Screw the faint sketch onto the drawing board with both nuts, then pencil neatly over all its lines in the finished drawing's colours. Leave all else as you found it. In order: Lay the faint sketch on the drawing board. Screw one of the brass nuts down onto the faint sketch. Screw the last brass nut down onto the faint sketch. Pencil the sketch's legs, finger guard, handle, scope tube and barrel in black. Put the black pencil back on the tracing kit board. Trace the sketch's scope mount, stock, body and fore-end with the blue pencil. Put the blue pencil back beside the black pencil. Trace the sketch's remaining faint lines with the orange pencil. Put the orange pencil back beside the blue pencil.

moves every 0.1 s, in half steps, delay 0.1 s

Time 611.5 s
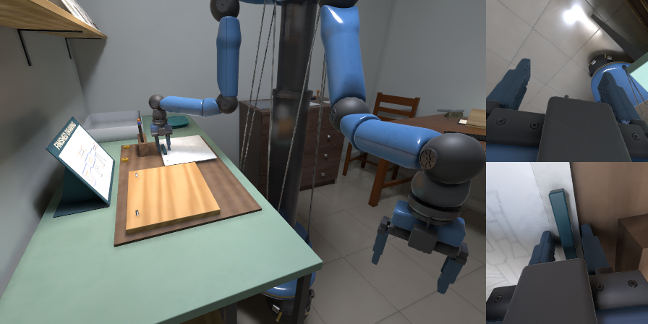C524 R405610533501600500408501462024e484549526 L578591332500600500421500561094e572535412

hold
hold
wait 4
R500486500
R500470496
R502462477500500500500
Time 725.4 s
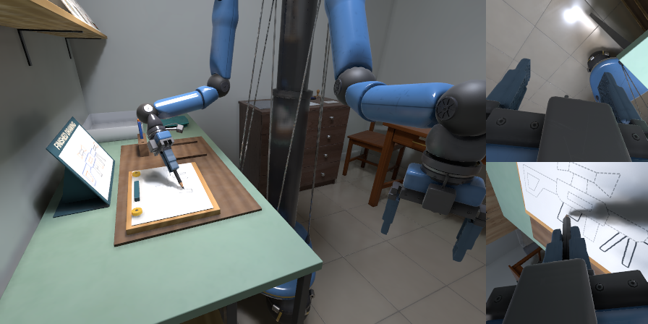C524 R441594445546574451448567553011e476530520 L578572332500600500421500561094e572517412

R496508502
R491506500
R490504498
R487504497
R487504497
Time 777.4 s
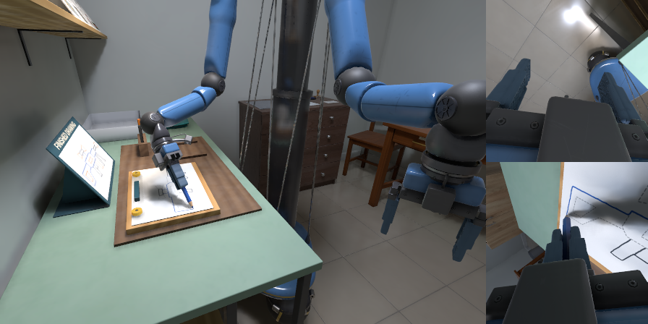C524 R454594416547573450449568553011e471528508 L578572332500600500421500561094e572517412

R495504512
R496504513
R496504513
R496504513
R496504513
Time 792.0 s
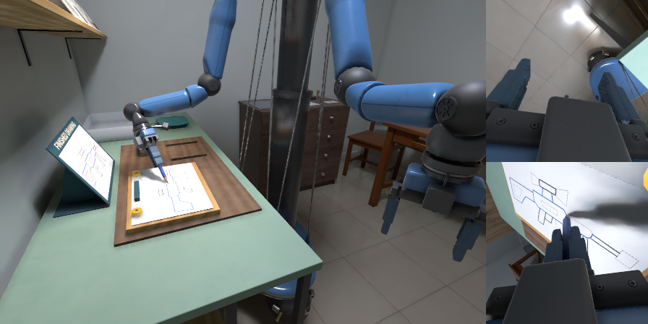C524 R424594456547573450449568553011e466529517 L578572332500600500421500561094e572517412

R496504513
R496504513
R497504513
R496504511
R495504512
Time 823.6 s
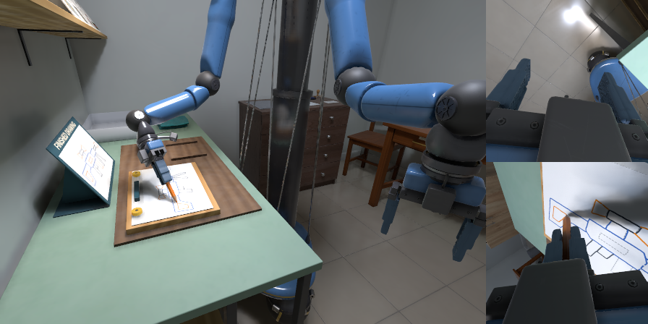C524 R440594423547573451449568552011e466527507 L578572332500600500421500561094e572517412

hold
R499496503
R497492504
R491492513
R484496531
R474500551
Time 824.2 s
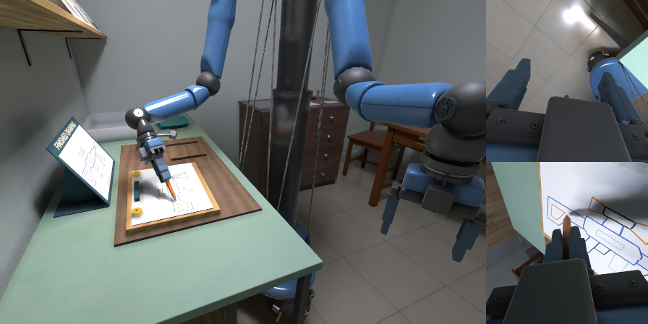C524 R438593428546574452448567553011e467528509 L577572332500600500421500561094e572517412

R466500562
R470500556
R479502538
R490506521
R497510508
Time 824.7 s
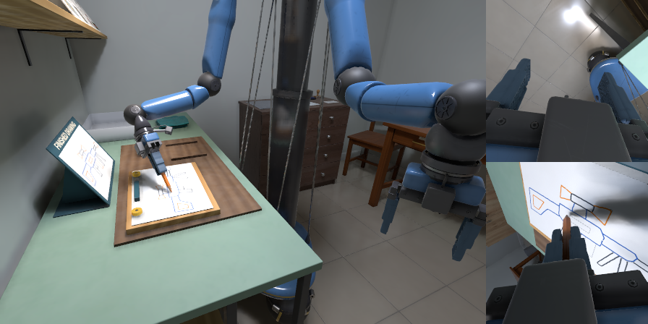C524 R432594439546574452448567553011e467528513 L577572332500600500421500561094e572517412

R498508505
R497504508
R498504510
R496504511
R496504511
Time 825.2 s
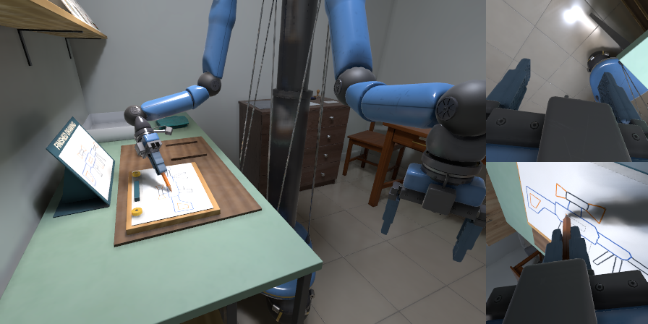C524 R431594441547573451449568552011e467529514 L578572332500600500421500561094e572517412

R496504511
R497504513
R497504513
R496504511
R495504512
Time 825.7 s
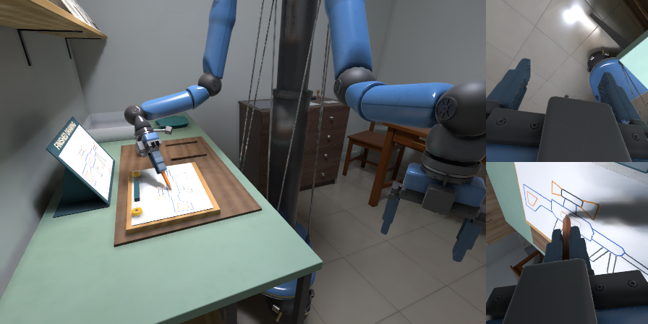C524 R431594443547573451449568552011e467529515 L578572332500600500421500561094e572517412

R495504512
R496504511
R496504511
R496504513
R496504513
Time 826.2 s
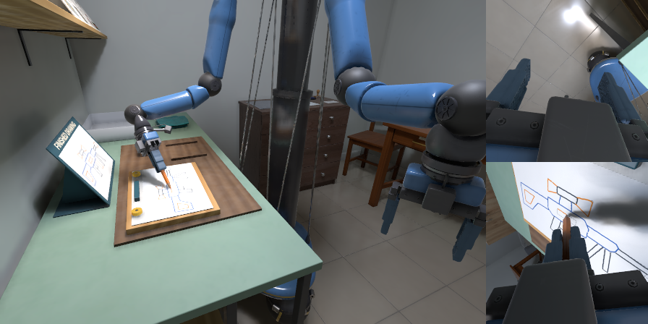C524 R429594446547573450449568552011e467529515 L578572332500600500421500561094e572517412

R496504511
R496504511
R495504512
R495504512
R496504511
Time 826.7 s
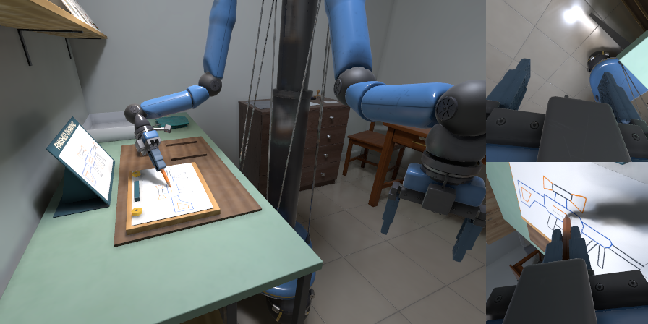C524 R429594448547573450449568552011e467529516 L578572332500600500421500561094e572517412

R496504511
R495504512
R496504511
R498504510
R504504507
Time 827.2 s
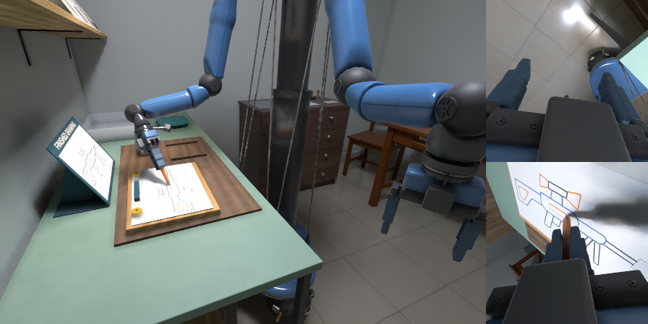C524 R428594451547573450449568552011e468529517 L578572332500600500421500561094e572517412

R509504504
R513504504
R516504505
R513504504
R513504503
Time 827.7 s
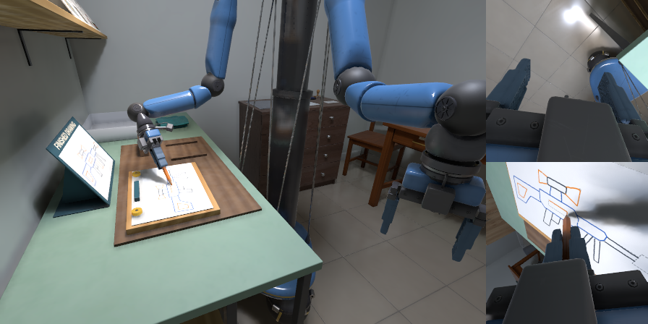C524 R430594452546574450448567553011e470530518 L577572332500600500421500561094e572517412

R508504498
R505504493
R505504488
R505504488
R505504488
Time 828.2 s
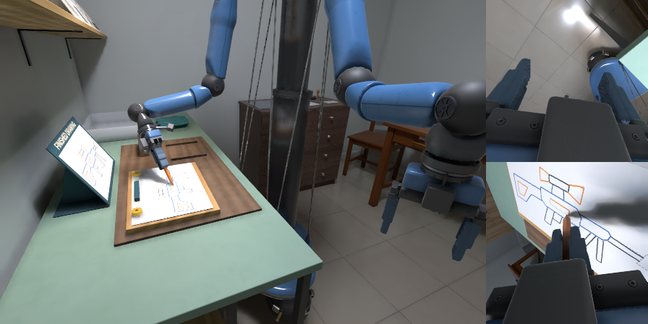C524 R431594450547574452448567553011e470529518 L577572332500600500421500561094e572517412

R505504488
R505504488
R504504487
R504504487
R505504488
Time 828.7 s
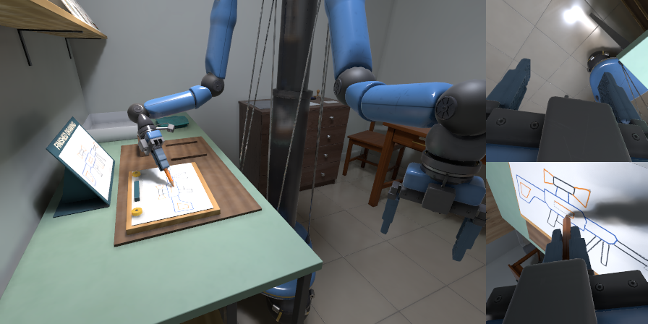C524 R432594448547574452448567553011e470529517 L578572332500600500421500561094e572517412

R505504488
R505504488
R505504488
R505504488
R505504488
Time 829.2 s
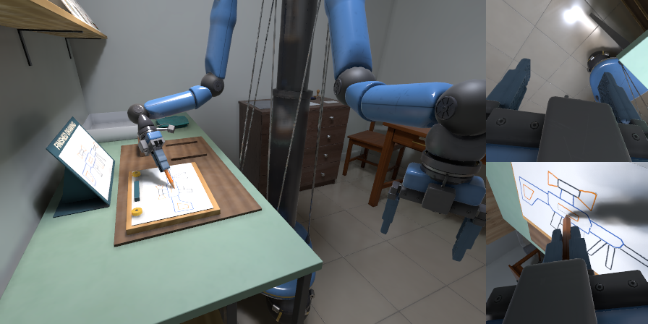C524 R433594445547574452448567553011e470529516 L578572332500600500421500561094e572517412

R505504488
R505504488
R505504488
R504504487
R505504488
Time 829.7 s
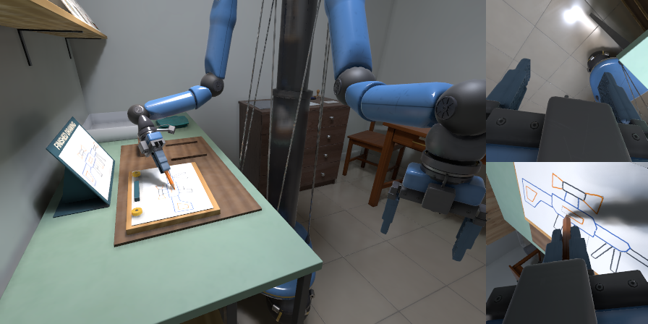C524 R434594443547574452448567553011e469529515 L578572332500600500421500561094e572517412

R504504489
R505504488
R505504488
R504504491
R496504493
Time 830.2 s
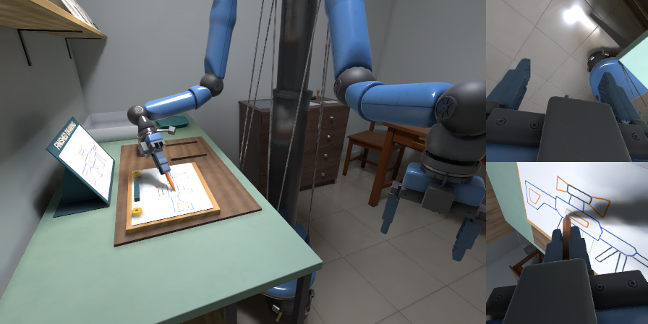C524 R435594441547574452448567553011e469529515 L578572332500600500421500561094e572517412

R490504494
R488504495
R487504496
R488504495
R488504495
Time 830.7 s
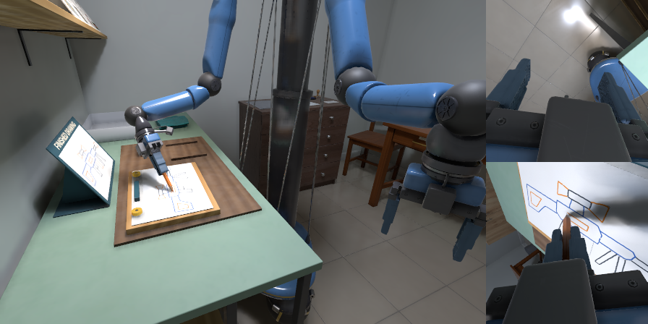C524 R433594440548573452449568553011e466528513 L578572332500600500421500561094e572517412

hold
hold
hold
R498496496
R498492496
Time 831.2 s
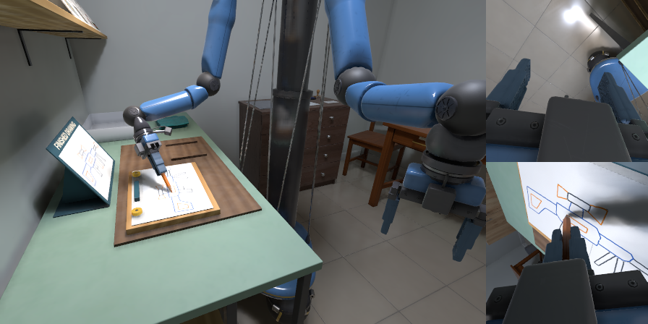C524 R432594439547574452449567553011e466528513 L578572332500600500421500561094e572517412

R502492508
R504496525
R506500542
R508500552
R507500546
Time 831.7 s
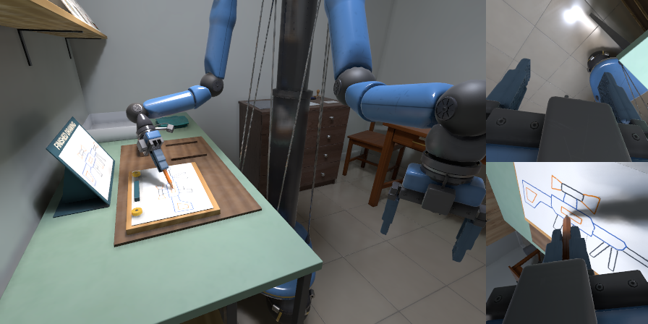C524 R433593447546574452448567553011e471530517 L577572332500600500421500561094e572517412

R505500531
R502506517
R502512508
R505508504
R507504505
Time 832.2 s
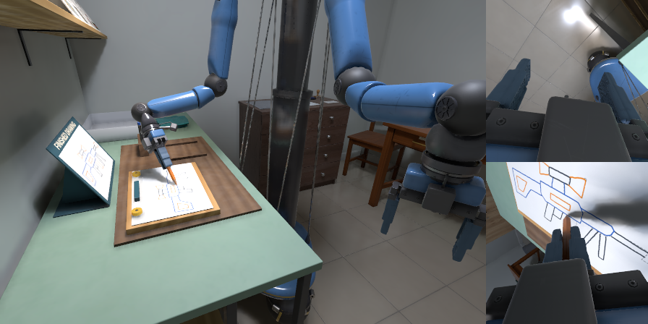C524 R434594452546574451448567553011e473530519 L577572332500600500421500561094e572517412

R510504506
R513504507
R513504507
R513504507
R512504505
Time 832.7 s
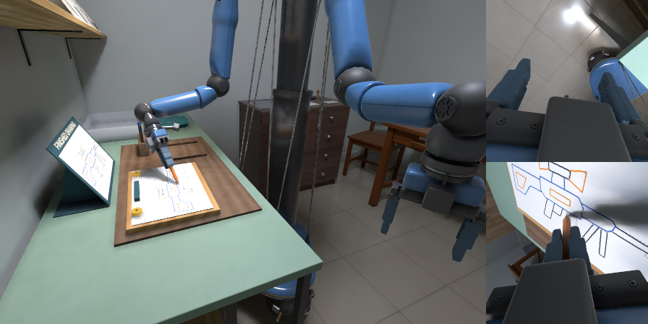C524 R436594453546574450448567553011e476530521 L578572332500600500421500561094e572517412

R512504505
R514504506
R514504506
R513504507
R513504507
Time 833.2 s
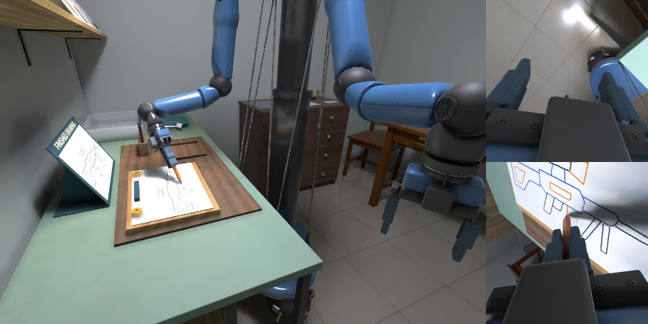C524 R438594454546574450448567553011e478531522 L578572332500600500421500561094e572517412

R513504507
R513504507
R512504505
R512504505
R514504506
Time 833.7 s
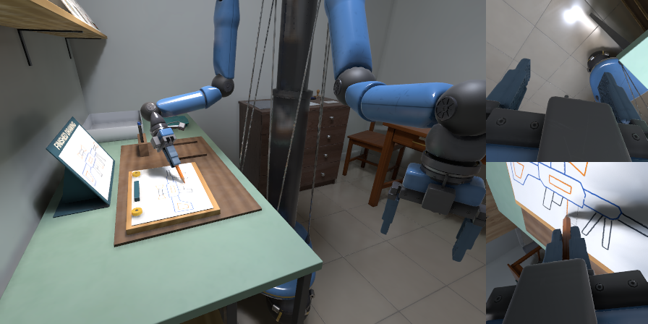C524 R441594455546574451448567553011e480531524 L577572332500600500421500561094e572517412

R514504506
R513504507
R510504506
R504504507
R498504510
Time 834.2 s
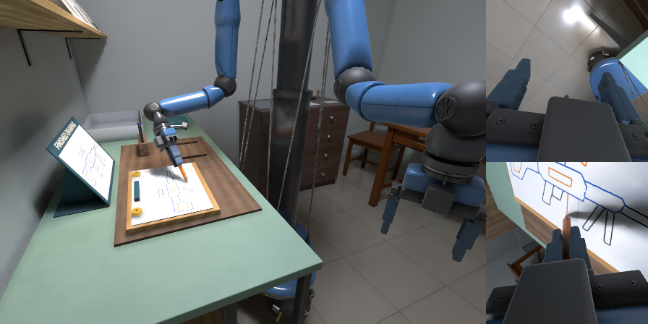C524 R443594457546574450449568553011e482531525 L578572332500600500421500561094e572517412

R496504511
R496504511
R496504511
R495504512
R495504512
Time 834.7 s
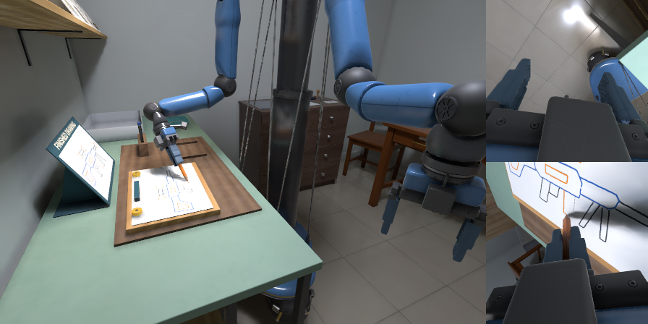C524 R442594459547573450449568552011e482531525 L578572332500600500421500561094e572517412

R495504512
R495502512
R496502511
R496504509
R497504508
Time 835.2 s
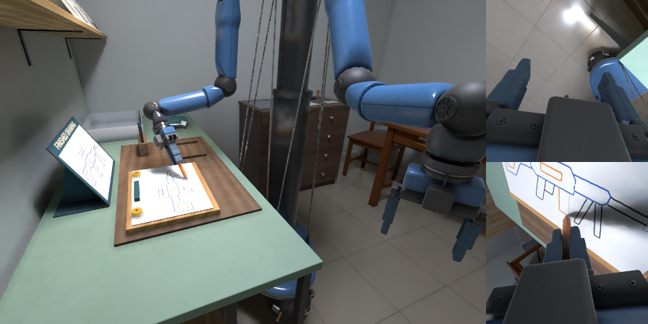C524 R441594462547573451449568552011e482531525 L578572332500600500421500561094e572517412

R495504503
R489504496
R486502494
R486502494
R488504495
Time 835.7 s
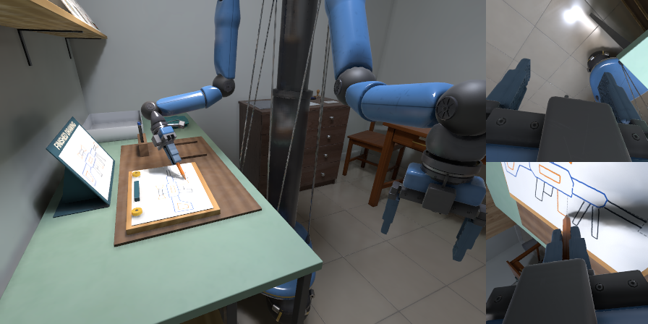C524 R439594461547574452449568553011e480531524 L578572332500600500421500561094e572517412

R488504495
R487504493
R487504493
R487504493
R487504493
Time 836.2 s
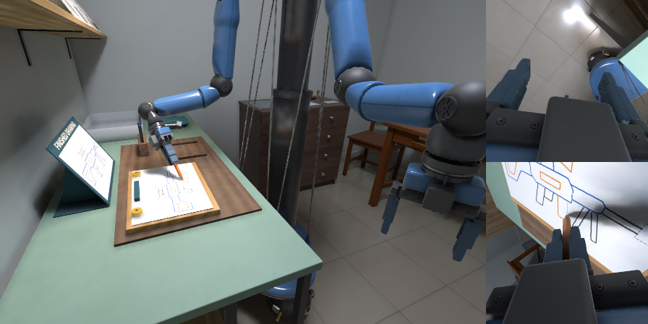C524 R436594460548573452449568552011e478531523 L578572332500600500421500561094e572517412

R486504494
R486504494
R487504496
R488504495
R488504495
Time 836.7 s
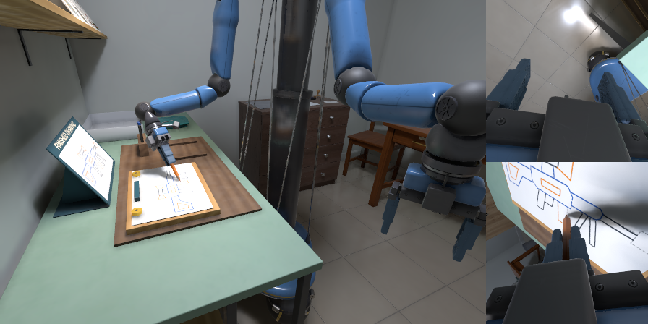C524 R434594459548573452449568552011e475530521 L578572332500600500421500561094e572517412

R487504493
R486504494
R486504494
R488504495
R488504495
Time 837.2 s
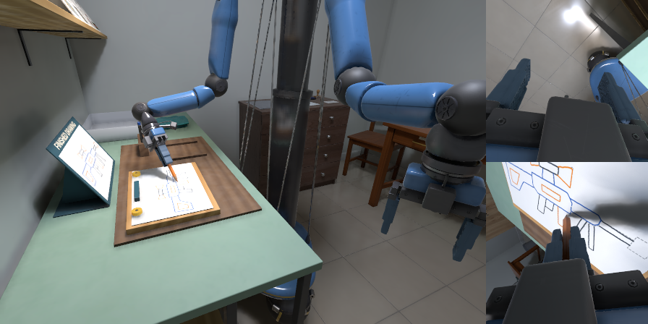C524 R432594457548573452449568552011e473530520 L578572332500600500421500561094e572517412

hold
hold
hold
R495496496
R495490496
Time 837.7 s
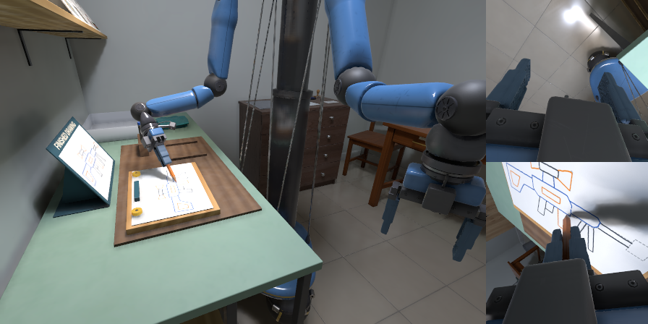C524 R431594457547574452448567553011e472530520 L578572332500600500421500561094e572517412

R491492509
R482498527
R470500547
R459500566
R451500576
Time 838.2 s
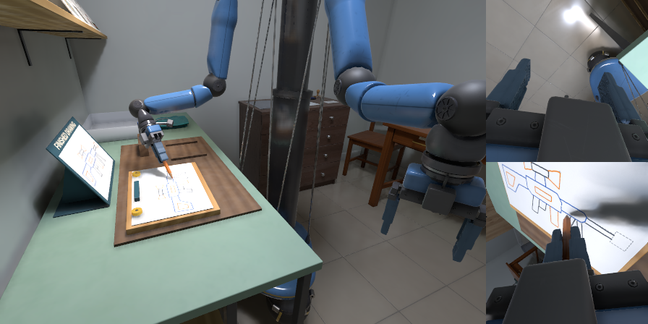C524 R425593466546574451448567553011e470530521 L578572332500600500421500561094e572517412

R448500578
R452500574
R457500569
R468500552
R479502533
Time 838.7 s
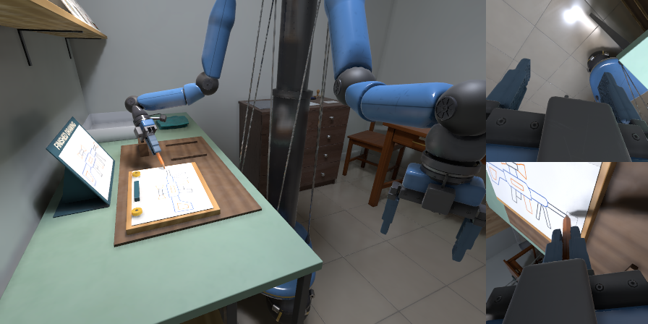C524 R412593486546574451448567553011e462528523 L577572332500600500421500561094e572517412

R488506517
R496510506
R502508499
R504504494
R506504490
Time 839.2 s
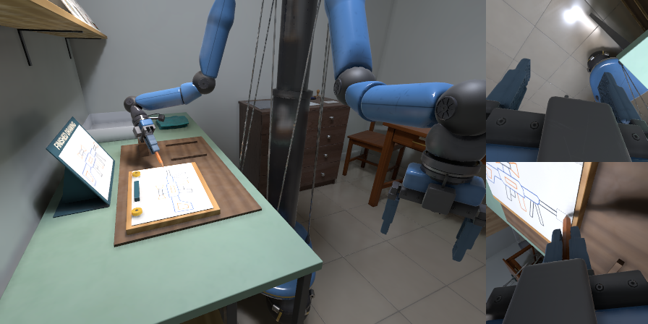C524 R411594487547574451448567553011e460528523 L578572332500600500421500561094e572517412

R505504488
R505506488
R505504488
R507504487
R507504487
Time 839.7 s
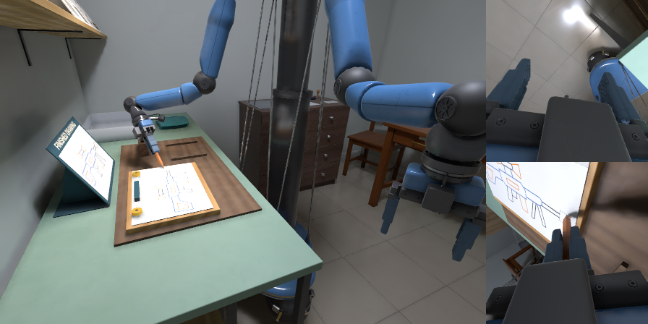C524 R412594485547574452448567553011e461528523 L578572332500600500421500561094e572517412

R505506488
R505504488
R507504487
R507504487
R505504488
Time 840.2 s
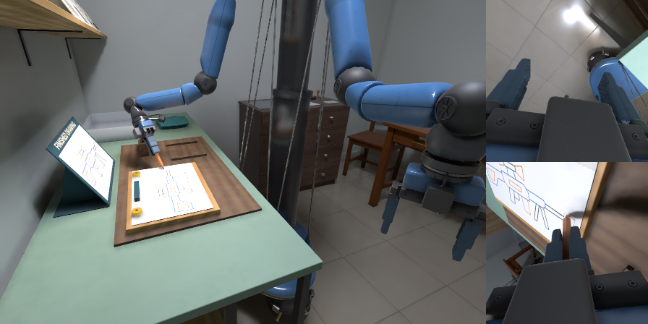C524 R413594482547574452448567553011e462528522 L578572332500600500421500561094e572517412

R504504491
R507504496
R512504501
R513504504
R513504504
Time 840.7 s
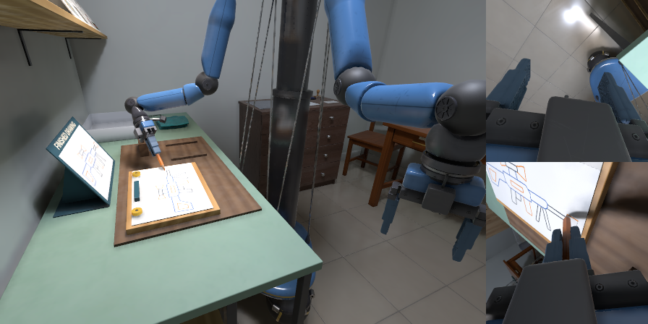C524 R415594482546574451448567553011e464529523 L578572332500600500421500561094e572517412

R513504504
R513504504
R513504504
R513504504
R514504506
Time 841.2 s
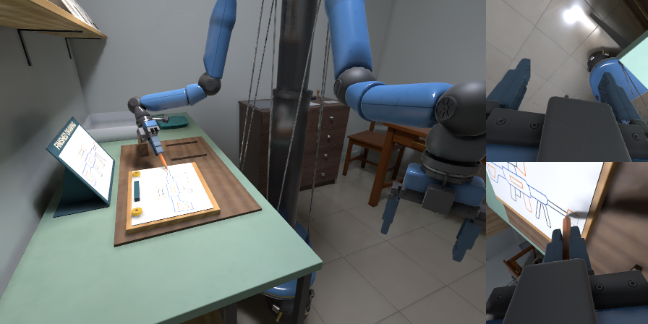C524 R417594483546574451448567553011e466529523 L578572332500600500421500561094e572517412

R514504506
R513504504
R512504505
R505504509
R498504510
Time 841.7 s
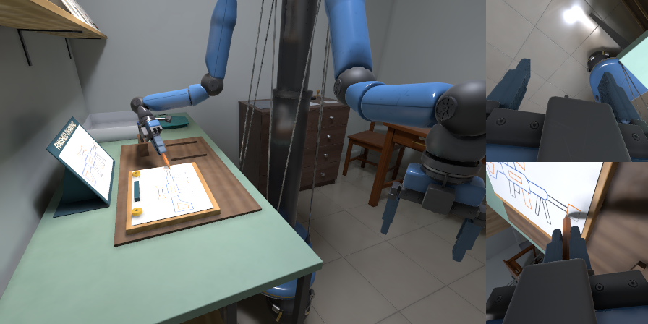C524 R419594484546573450449568553011e469530524 L578572332500600500421500561094e572517412

R496504509
R495504512
R495504512
R495504512
R495504512
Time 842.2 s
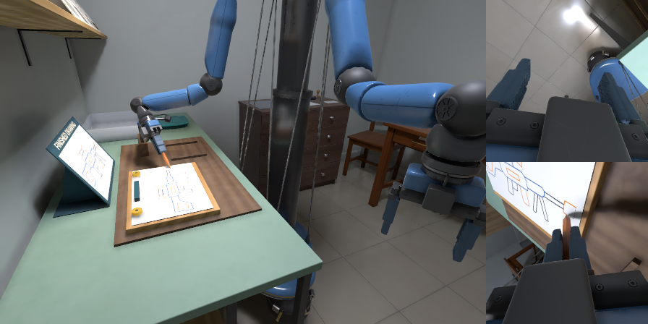C524 R418594487547573450449568552011e467529524 L578572332500600500421500561094e572517412

R495504512
R495504512
R495504512
R495504512
R496504509
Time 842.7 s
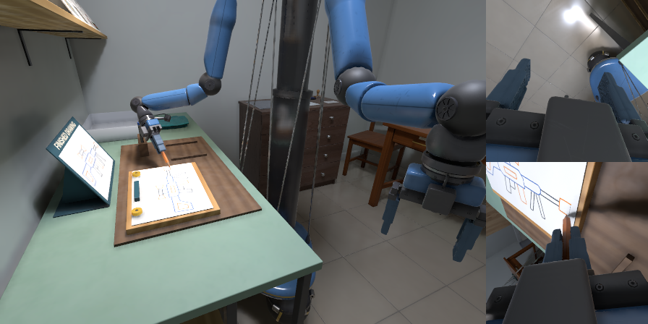C524 R417594489547573450449568552011e466529524 L578572332500600500421500561094e572517412

R493504504
R490504498
R488502495
R486502494
R487504496
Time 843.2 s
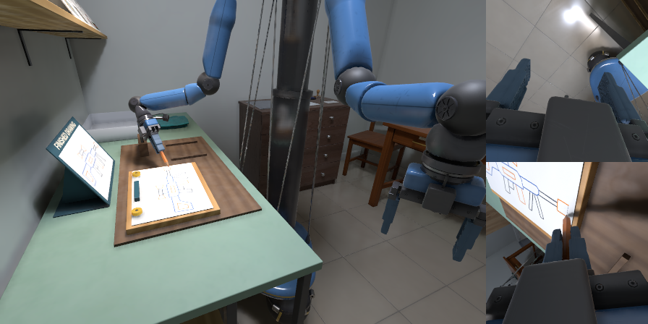C524 R415594489547573452449568553011e464529524 L578572332500600500421500561094e572517412

R488504495
R488504495
R488504495
R487504496
R487504496
